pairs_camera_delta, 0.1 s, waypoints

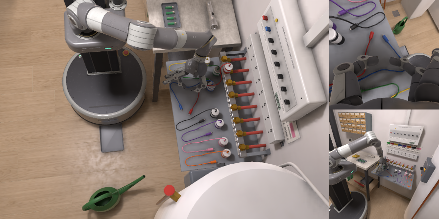R 121 -108 1655, -26 78 57, -95 -31 -2, 26, tips 0 -26 158, 30 123 158, 0 23 160, -30 124 157. Base. Camera 1597, 6 -31 -95

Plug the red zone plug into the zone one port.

position x=-6 y=+5 z=+10 rotation rx=-0.2 ry=+0.7 rz=+2.3 grip=+1 thumb thumb_x=+0 thumb_y=+0 thumb_z=+0 index index_x=+0 index_y=+1 index_z=-1 middle middle_x=+0 middle_y=+0 middle_z=+0 ring ring_x=+0 ring_y=+0 ring_z=+0
